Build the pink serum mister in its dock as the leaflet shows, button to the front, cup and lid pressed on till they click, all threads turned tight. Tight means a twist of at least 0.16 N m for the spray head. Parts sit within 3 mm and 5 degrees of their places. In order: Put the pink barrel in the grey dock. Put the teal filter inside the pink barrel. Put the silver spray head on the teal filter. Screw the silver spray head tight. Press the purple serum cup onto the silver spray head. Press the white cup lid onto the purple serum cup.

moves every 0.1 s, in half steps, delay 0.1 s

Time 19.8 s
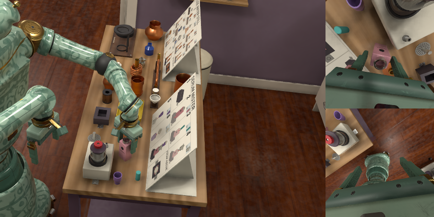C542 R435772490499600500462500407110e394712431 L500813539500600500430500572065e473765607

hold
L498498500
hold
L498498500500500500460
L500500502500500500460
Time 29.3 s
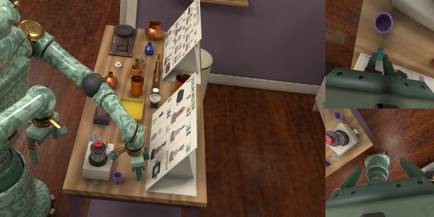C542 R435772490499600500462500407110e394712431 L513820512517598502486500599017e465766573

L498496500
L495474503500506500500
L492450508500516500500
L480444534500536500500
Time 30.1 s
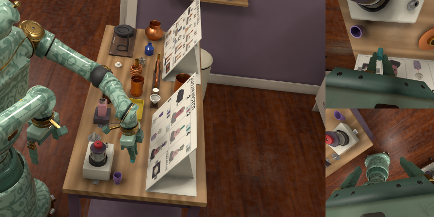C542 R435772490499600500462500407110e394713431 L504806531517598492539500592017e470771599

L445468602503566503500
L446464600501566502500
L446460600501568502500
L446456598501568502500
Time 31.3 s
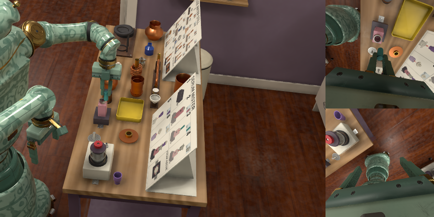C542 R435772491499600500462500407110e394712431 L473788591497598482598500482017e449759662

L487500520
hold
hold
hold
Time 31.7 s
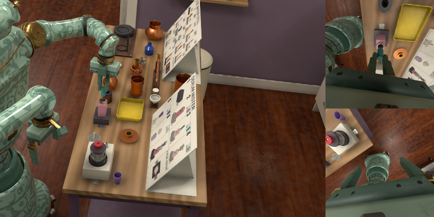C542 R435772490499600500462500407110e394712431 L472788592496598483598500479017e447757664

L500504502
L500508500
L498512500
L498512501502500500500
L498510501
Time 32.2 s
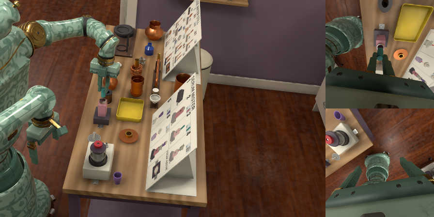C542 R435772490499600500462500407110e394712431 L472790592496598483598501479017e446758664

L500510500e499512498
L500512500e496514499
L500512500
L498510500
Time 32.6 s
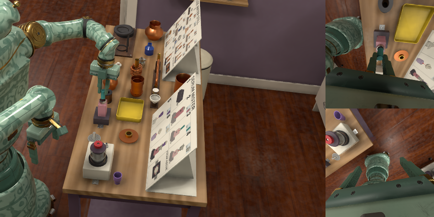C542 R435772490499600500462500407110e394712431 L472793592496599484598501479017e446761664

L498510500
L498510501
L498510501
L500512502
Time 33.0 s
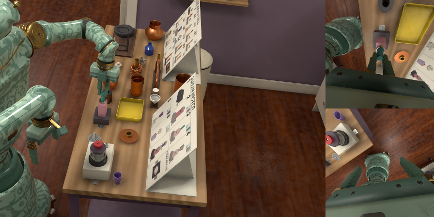C542 R435772490499600500462500407110e394712431 L472795592496599483598501479017e445762664

L500512500
L500510500
L500510500
L500512500
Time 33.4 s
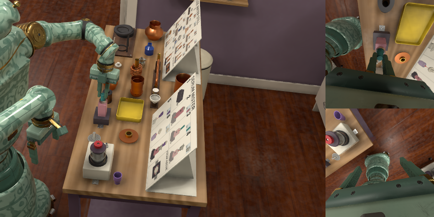C542 R435772490499600500462500407110e394712431 L472797592495599484598501479017e444763664

L498512501
L498510501
L500510502
L500512500
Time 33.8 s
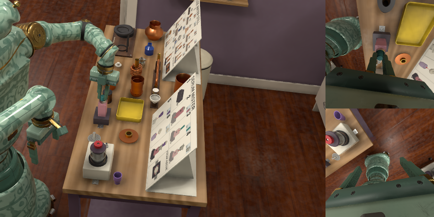C542 R435772490499600500462500407110e394712431 L472800592496599483598501480017e443764664

L498510500
L500500500
hold
hold
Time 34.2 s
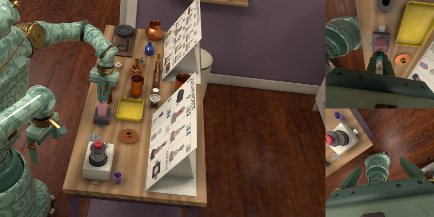C542 R434772490499600500462500407110e394712431 L472801592496599484598501479017e443765664

L498500501
hold
hold
L500500500500500500540
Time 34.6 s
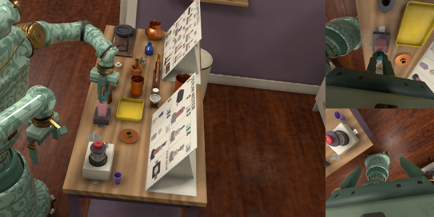C542 R435772490499600500462500407110e394712431 L472801592496599483598501480017e443764664

hold
L498500501
L498498501
hold
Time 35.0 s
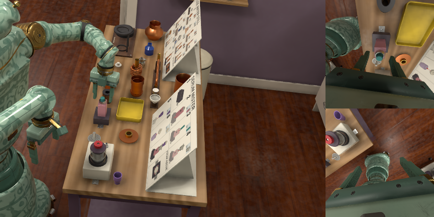C542 R435772490499600500462500407110e394712431 L472801592496599483598501480057e443764665

L501482504
L505460513
L515458540
L531478577e459442544
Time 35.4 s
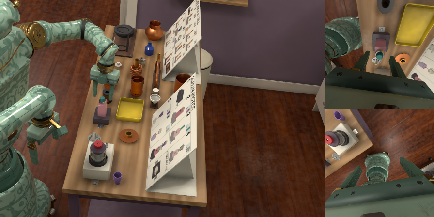C542 R435772490499600500462500407110e394712431 L474795596496599484598501480057e443759667

L541496600500508500500e446436549
L542500602502518499500e455464533
L542498600505526497500e470502516
L545498605505530497500e476528507
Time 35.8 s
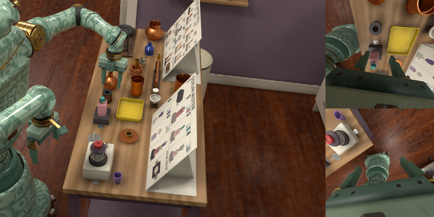C542 R434772491499600500462500407110e394713431 L481795614495599484596501472057e433752674

L546498611507532497500e485528501
L547496616507532497500
L547494616507532497500
L548492614507532496500
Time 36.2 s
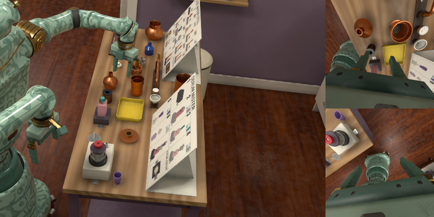C542 R434772490499600500462500407110e394712431 L491794637493599488587500451057e431756674

L548492614507532496500
L547494616507534496500
L545498615507536496500
L544502619506538493500
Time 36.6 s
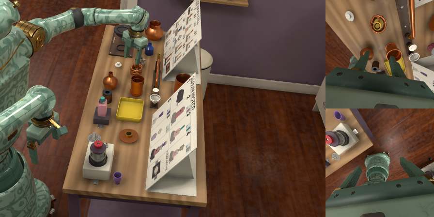C542 R435772490499600500462500407110e394712431 L501793660493599493573500432057e435754673

L542512619506542493500e537516474
L536526617508546492500e542520469
L529548605508550492500e541528464
L519574585508556492500e530534468
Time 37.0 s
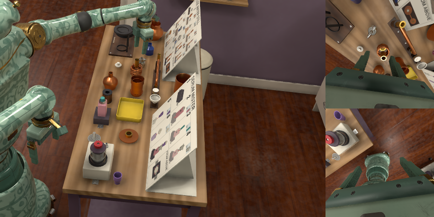C542 R435772490499600500462500407110e394712431 L509797684496600496549499413057e443758667

L514574557508550492500
L508542528505530495500
hold
L502500499502502499500
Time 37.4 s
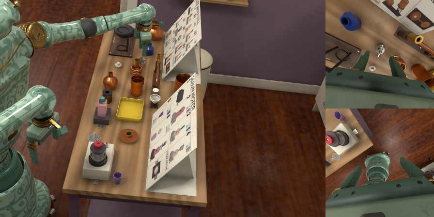C542 R435772491499600500462500407110e394712431 L511809694499600499523499403057e446761664

hold
hold
L501520496500498498500
L501542494
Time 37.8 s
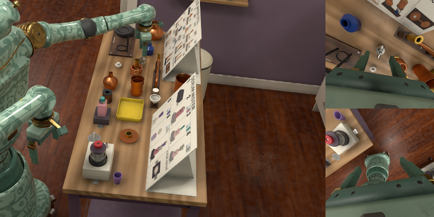C542 R435772490499600500462500407110e394712431 L511809693500600500523500403057e445762664

L501548496500500498500
L500542498
L498540500
L498540500
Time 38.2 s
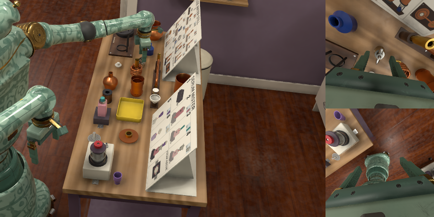C542 R435772490499600500462500407110e394712431 L511820692500600500523500403057e445766663

L500540502
L500538502
L500524500
hold
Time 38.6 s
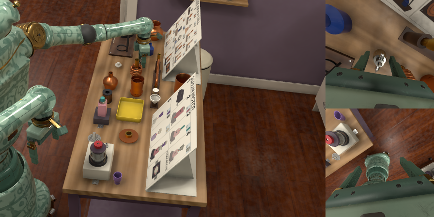C542 R435772490499600500462500407110e394712431 L511827693500600499523499403057e446768661

hold
hold
hold
L500498500500500500460
L500498500500500500460
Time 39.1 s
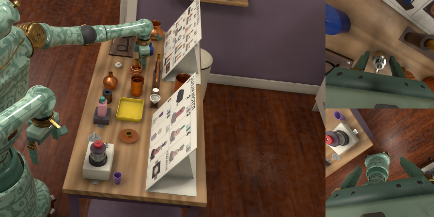C542 R435772490499600500462500407110e394712431 L511827692501600500523500403036e446768661

L498500500500500500460
L498500500500500500490
L500494500500498500490
L498466500500494500490
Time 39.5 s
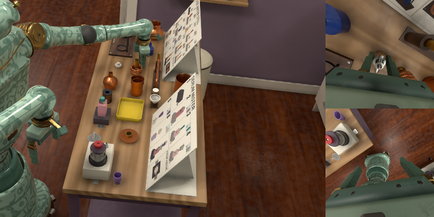C542 R435772490499600500462500407110e394712431 L511827692500600500523500403036e446768661

L496432499500488500500
L486402497500470500500
L478388489498452500500
L464390469498442500500
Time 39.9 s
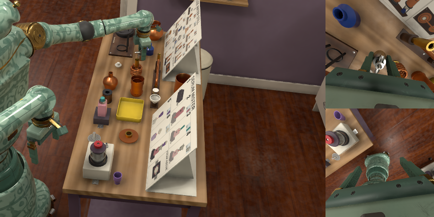C542 R435772490499600500462500407110e394712431 L508807692502600501547500412036e441764666

L453404444498438500500
L450424416498442501500
L452446398495446503500
L454464387495450503500
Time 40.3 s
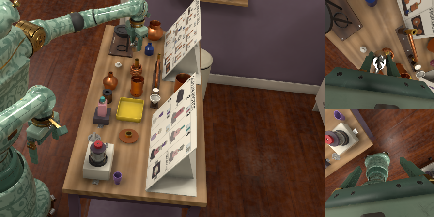C542 R434772490499600500462500407110e394712431 L499794679502600502576499435036e429759674

L455474383497454503500
L458482381498458501500
L460490380498460501500
L460496380498460501500
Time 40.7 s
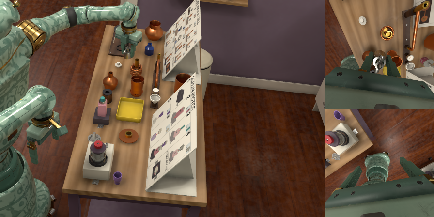C542 R434772490499600500462500407110e394712431 L491790655502600502593499462036e425755677

L462498380498460501500
L462500380498462501500
L464502381496466501500
L462504380496478501500
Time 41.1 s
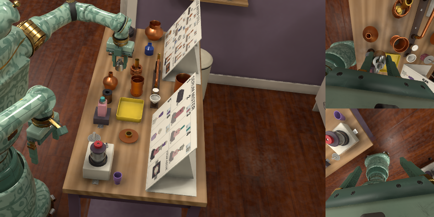C542 R435772490499600500462500407110e394712431 L484789631501600503599499488036e430745677

L462506380498490501500
L462506382
L462504382
L460506382e572412430
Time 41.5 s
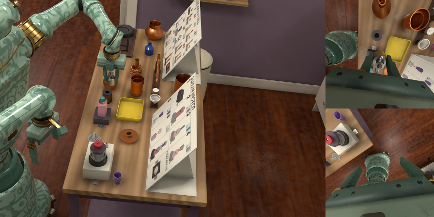C542 R435772490499600500462500407110e394712431 L477790607501600503600500493036e444726668

L460506388e569430422
L474506428e543460446
L488502473e515490481
Le500502502
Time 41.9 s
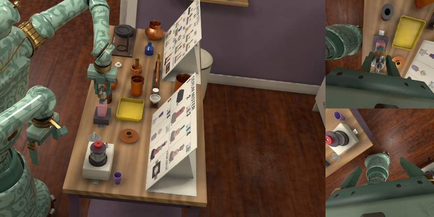C542 R435772490499600500462500407110e394712431 L472791592501600503600499493036e453716657

hold
hold
L500502500
L501506504
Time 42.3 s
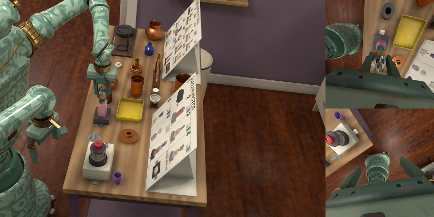C542 R435772490499600500462500407110e394712431 L472792592501600502600499493036e453716657

L501508506
L501508506499500498500
L501510506
L501510504
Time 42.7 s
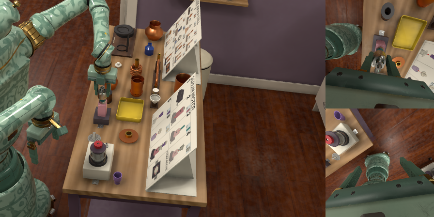C542 R435772490499600500462500407110e394712431 L472794593502600501600498493036e452718658

L500510502
L498510500
L498510500
L498510500
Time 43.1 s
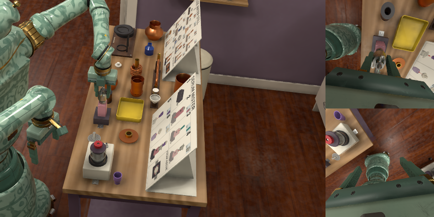C542 R435772490499600500462500407110e394712431 L472796593502600502600498493036e453719658

L500510500
L500512500
L500512500
L500510500
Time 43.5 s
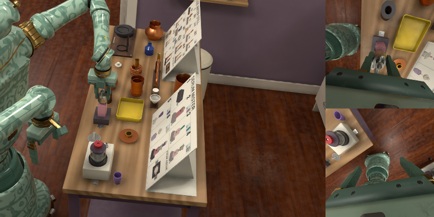C542 R434772490499600500462500407110e394712431 L472798593502600502600498493036e454719657

L500498500
hold
hold
L498498501
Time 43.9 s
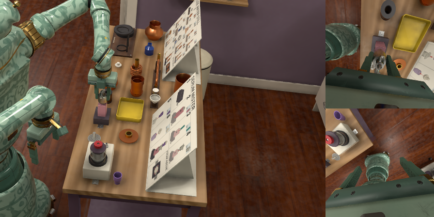C542 R435772490499600500462500407110e394712431 L473798593502600502600498493036e454719658

hold
hold
L500500500
L500504500
L500510502
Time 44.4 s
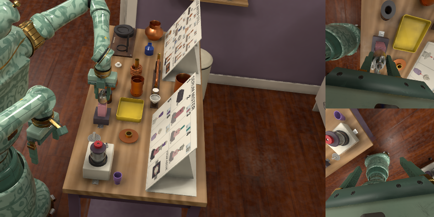C542 R434772490499600500462500407110e394712431 L473799594502600502600498493036e454719658

L500498500
hold
hold
hold
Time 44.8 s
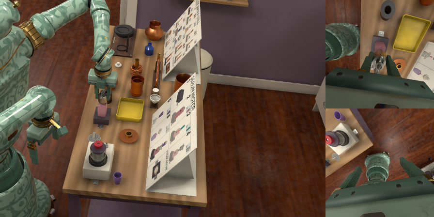C542 R435772490499600500462500407110e394712431 L473799594502600502600498493036e454719658

hold
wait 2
L497498503
hold
L499502504
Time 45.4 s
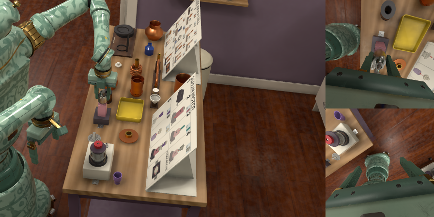C542 R435772490499600500462500407110e394712431 L472798594502600501600498493036e453719658

L500506502
L500510502
L498510500
L498510500
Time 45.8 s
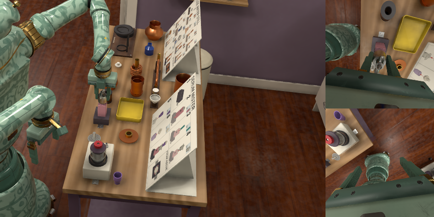C542 R434772490499600500462500407110e394712431 L473800594502600502600498493036e454720658

L500498500
hold
hold
L498498500
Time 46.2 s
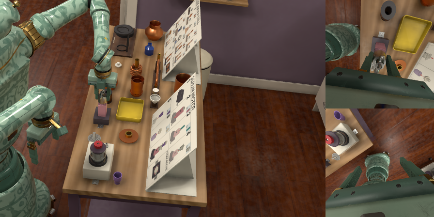C542 R435772490499600500462500407110e394712431 L473800594502600502600499493036e454720658

hold
hold
L500498500500550500500
L500498500500598500500
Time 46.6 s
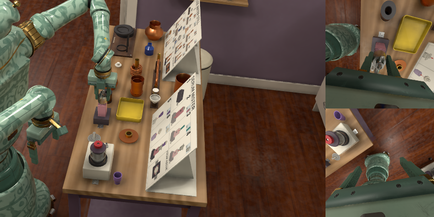C542 R435772490499600500462500407110e394712431 L473800594502600502599498490036e454720658

L500498498500622500500e498520508
L499498498500622500500
L499498498500622502500
L497498497500624502500e499516506
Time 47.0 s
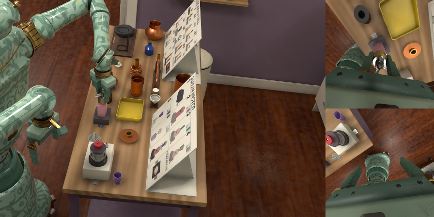C542 R435772490499600500462500407110e394712431 L473800594503600501548499412036e453723659

L497498497500622502500
L497498497500624502500
L497498497500624502500e501518506
L494498499500622502500
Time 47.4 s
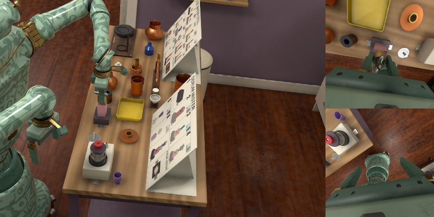C542 R435772490499600500462500407110e394712431 L473800594502600500473501404036e453726660

L494498499498622501500
L494498499500622502500
L494498499500624502500
L494498501499616504500e498510500
